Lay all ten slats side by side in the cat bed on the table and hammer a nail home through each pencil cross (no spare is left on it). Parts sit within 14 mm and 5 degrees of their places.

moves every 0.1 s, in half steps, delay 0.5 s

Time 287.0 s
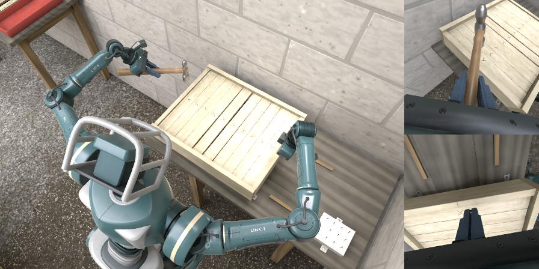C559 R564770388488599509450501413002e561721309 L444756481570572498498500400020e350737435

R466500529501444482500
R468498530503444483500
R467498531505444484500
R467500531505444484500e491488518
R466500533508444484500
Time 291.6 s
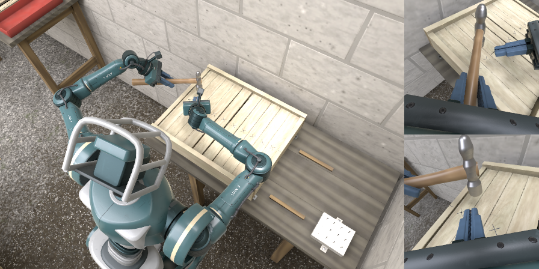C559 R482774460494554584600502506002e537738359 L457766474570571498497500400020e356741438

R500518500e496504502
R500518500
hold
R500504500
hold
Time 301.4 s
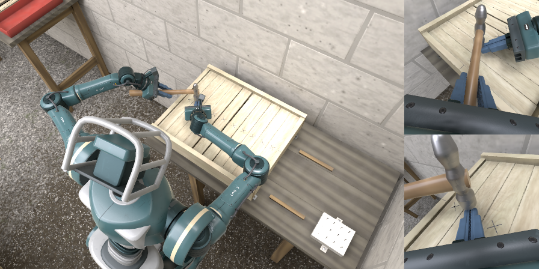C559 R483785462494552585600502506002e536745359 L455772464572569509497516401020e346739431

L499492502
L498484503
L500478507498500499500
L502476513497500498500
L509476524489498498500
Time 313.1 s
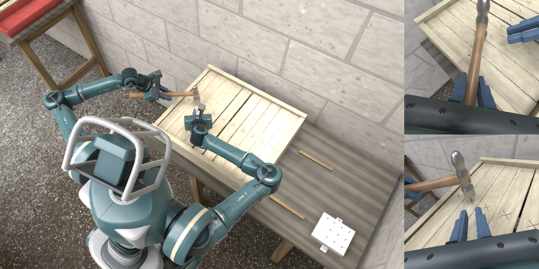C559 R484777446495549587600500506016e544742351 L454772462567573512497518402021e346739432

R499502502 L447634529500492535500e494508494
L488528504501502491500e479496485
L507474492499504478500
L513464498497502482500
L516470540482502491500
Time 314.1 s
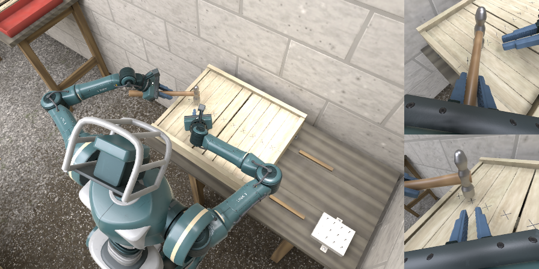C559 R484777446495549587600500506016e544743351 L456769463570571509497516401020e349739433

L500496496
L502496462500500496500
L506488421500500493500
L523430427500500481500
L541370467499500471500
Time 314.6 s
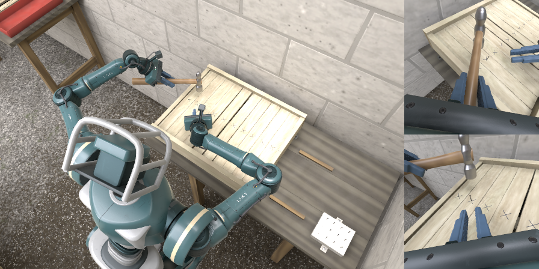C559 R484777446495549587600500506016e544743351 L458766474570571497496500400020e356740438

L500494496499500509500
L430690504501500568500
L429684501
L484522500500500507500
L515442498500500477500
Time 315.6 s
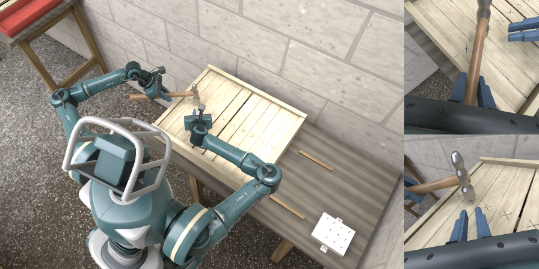C559 R484777446495549587600500506016e545743351 L455772462560580499497500400021e352740436

L503500499501500510500
L431698502501498568500
L428686503499498560500
L484522500500500507500
L515440498500502477500
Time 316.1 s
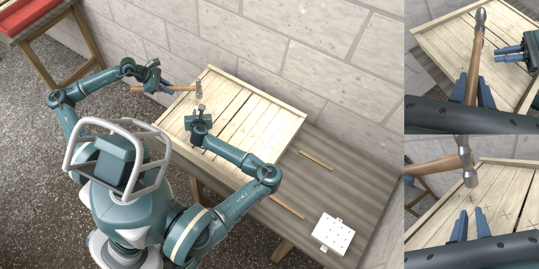C559 R484777446495549587600500506016e544742351 L461755462576565497496500400020e353737436

L517452499500502469500
L512468500499500474500
L514454499499500478500
L534406497499500474500
L550368498499500467500
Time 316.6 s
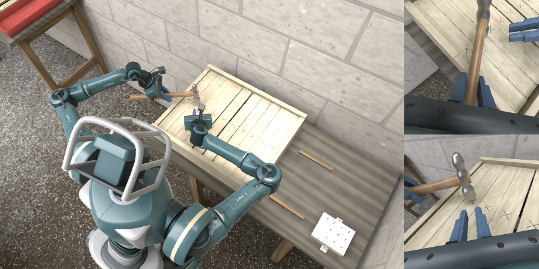C559 R484777446495549587600500506016e544743351 L455772463560580499497500400021e352739436

L503502499501500510500e517494510
L431694502501500568500
L428688503500500561500
L484522500501500505500
L515442498500500477500
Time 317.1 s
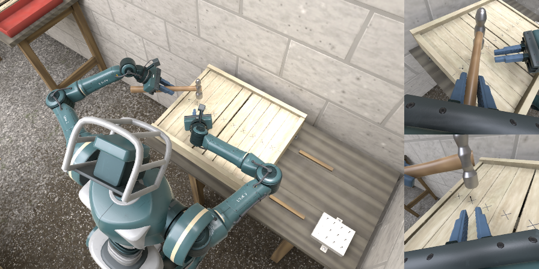C559 R484777446495549587600500506016e544743351 L461756462577564497497500400020e353739436

L518452497500500469500
L513468498498500476500
L514452499499500478500
L533406499501500472500
L549368500499500467500e523484516
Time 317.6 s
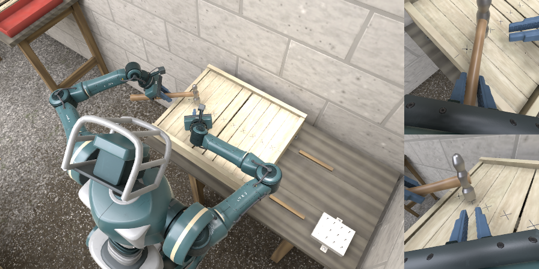C559 R484777446495549587600500506016e544742351 L455772463561579499497501400021e352740435

L504500500501500510500e514490511
L431694502502500569500
L426686502499500556500
L482526499498500499500
L516442496501500472500
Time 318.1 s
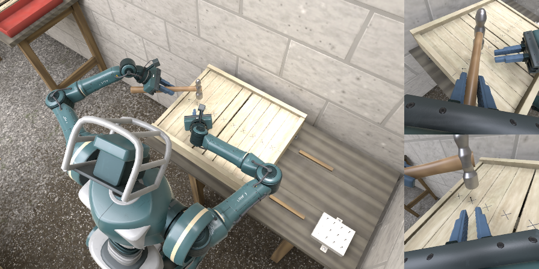C559 R484777446495549587600500506016e544742351 L461756462577563498497500400020e352738436

L524440498501500472500
L514458499499502478500
L503462499500500484500
L496476500501500491500
hold
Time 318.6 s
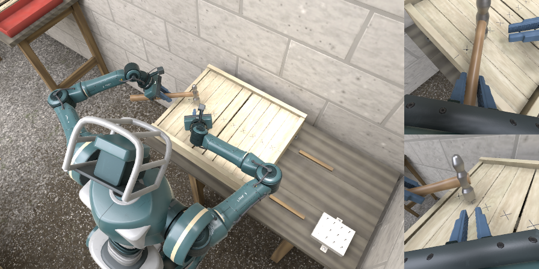C559 R484777446495549587600500506016e545743351 L455773463564577498497500400021e350739434

hold
hold
L533426499500500481500
L552392499499500478500
L500538500500500523500
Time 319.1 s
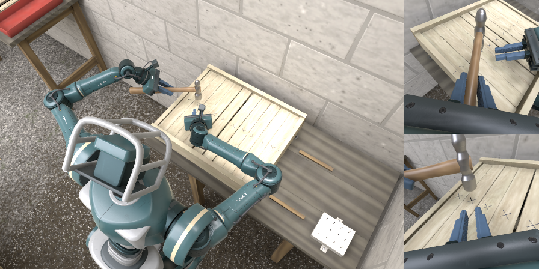C559 R484777446495549587600500506016e545743351 L457765463573568498497500400020e348739433

L428712503500498573500e513514506
L436658501500500549500
L492494498500502496500
L518438497499500474500
L517456499499500471500
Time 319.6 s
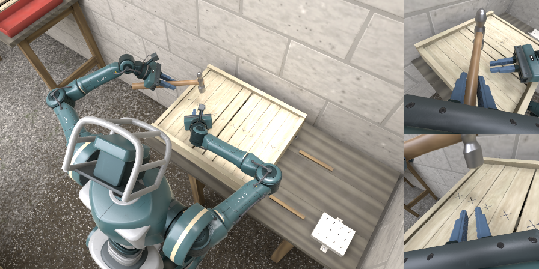C559 R484777446495549587600500506016e545743351 L463752463577563498497501400020e353739437

L512468500500500477500
L517446499501500479500
L539396498499500471500
L548380499500500469500
L490538501502500520500
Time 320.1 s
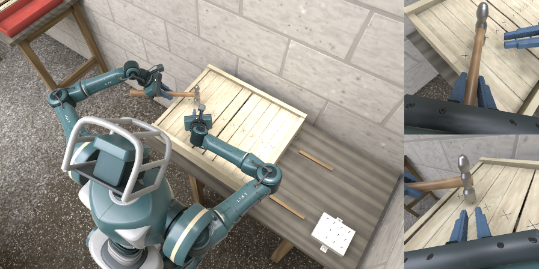C559 R484777446495549587600500506016e544743351 L456771463565576498497500400021e351739435

L423708503500500573500e510514503
L435658503499500551500e503508499
L494494499500500496500
L516438496499500474500
L515458498499502471500
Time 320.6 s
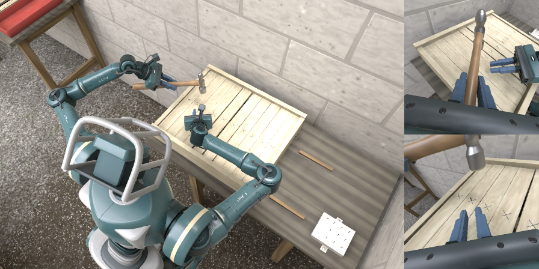C559 R484777446495549587600500506016e544742351 L463752463578562498497501400020e353739436

L512470500500502477500
L519446500502500478500
L542392497499500471500
L548378499499500471500
L488538500501500522500
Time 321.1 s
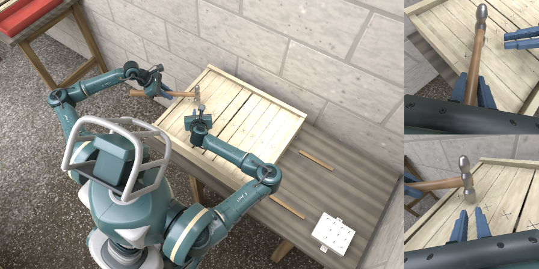C559 R484777446495549587600500506016e544742351 L456771463566575498497500400021e350739434

L423706503501498571500e503512502
L436658501499500551500
L493498500499500497500
L518438497501500472500
L515458498500500469500
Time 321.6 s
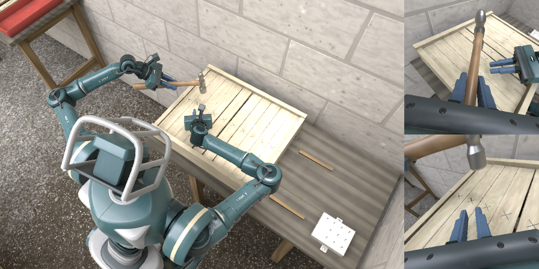C559 R484777446495549587600500506016e544742351 L464752463579562498497501400020e353738436

L512468500500502477500
L519446500499500478500
L539392498499500471500
L548376499501500472500
L490534501501500522500
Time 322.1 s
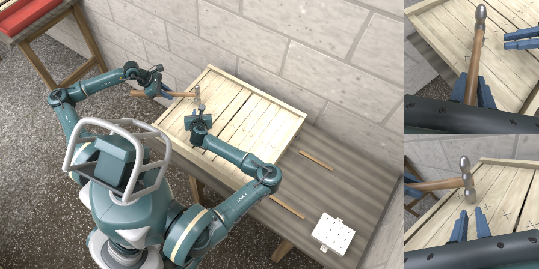C559 R484777446495549587600500506016e545743351 L456771463567574498497500400021e350739434

L425708504501498571500
L433666502500500547500
L489510498501502491500e478492486
L518438497500502469500e481484489
L523446497499500471500e492496493
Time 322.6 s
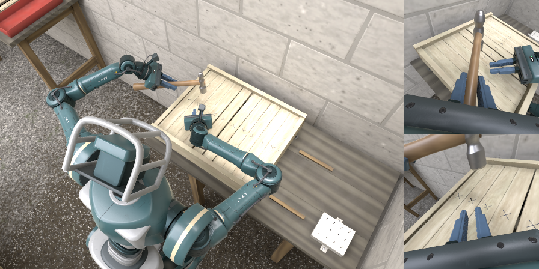C559 R484777446495549587600500506016e545743351 L464752463579561498497501400020e353738436

L511460497498500480500e494502494
L500464500499500486500e486492492
L496478500501500491500e492496493
L497488501e493498496
hold
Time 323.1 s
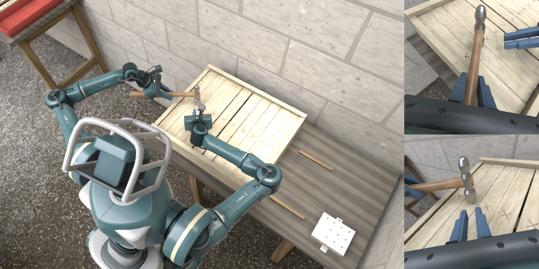C559 R484777446495549587600500506016e544743351 L456772463569572498497500400021e349739434

hold
hold
L533420499500500481500
L551382496500500477500
L499528497503500523500
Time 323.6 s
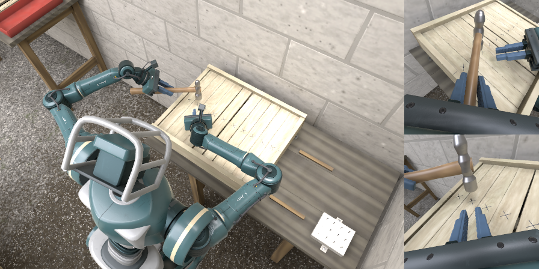C559 R484777446495549587600500506016e544743351 L457766463574567498497500400020e348738433

L426710502500500573500
L437658504498500550500
L494500499499500497500
L516440496499500474500
L514458497500502469500
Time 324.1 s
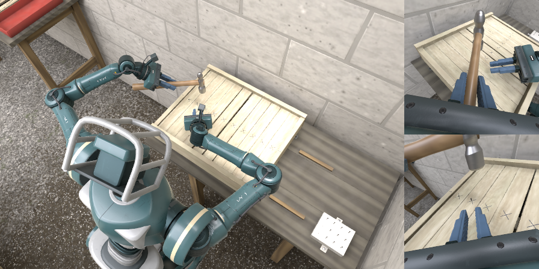C559 R484777446495549587600500506016e545743351 L463752462579561498497501400020e352738436

L512468500498502476500
L519446500501500479500
L540392499501500472500
L547374496500500469500e521480515
L488534500501500522500
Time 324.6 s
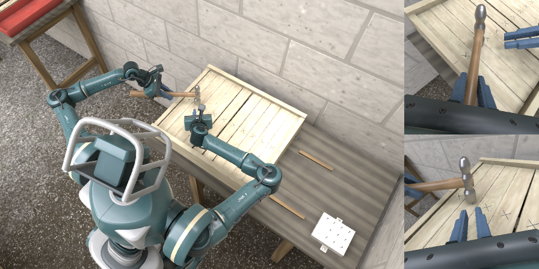C559 R484777446495549587600500506016e545743351 L456772463567574498497500400021e349739434

L425706504501498571500
L435664503499498551500
L494502499499500497500
L516442496501502475500
L514460499501502472500
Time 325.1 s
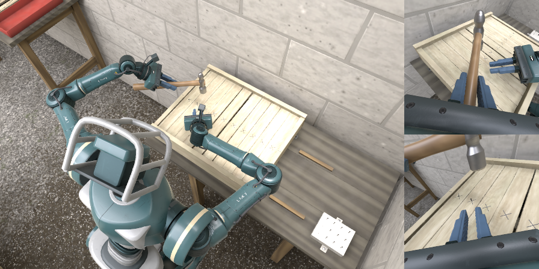C559 R484777446495549587600500506016e544742351 L463752462580560497496501400020e352737436

L510470499498500476500
L517446499499500478500
L540390499501500472500
L549370500501500472500
L491532499501500522500
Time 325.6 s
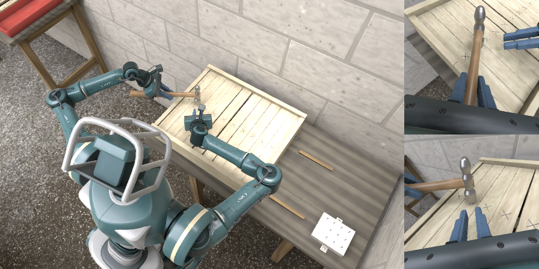C559 R484777446495549587600500506016e544743351 L456772463567574498497500400021e349739434

L423708503501500571500e508512502
L435664503499500551500
L494502499499500495500
L516444496501500472500
L515460498499500471500
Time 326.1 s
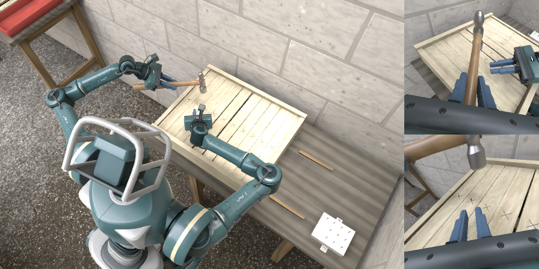C559 R484777446495549587600500506016e544743351 L463752462580560498497501400020e352738436

L510470499498502476500
L517446499499500478500
L539390498501500472500
L550368498501500472500
L492530502501500522500
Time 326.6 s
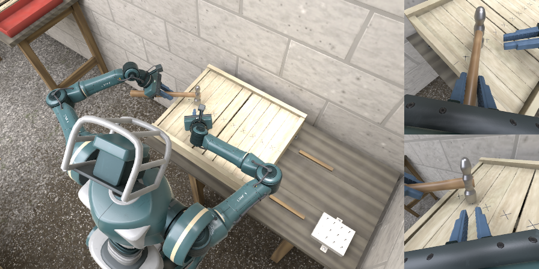C559 R484777446495549587600500506016e544742351 L456772463568573498497500400021e349739434

L423706503501500571500e502512501
L429670501500500547500
L484510500500500488500
L514442497500500469500
L520446498499500474500
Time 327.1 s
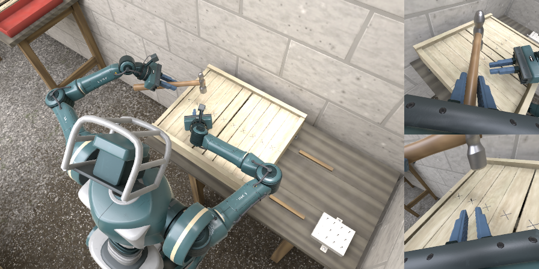C559 R484777446495549587600500506016e544742351 L464751462580560498497501400020e352738436

L512458500500500481500
L502464501500500484500
L496478500
hold
hold
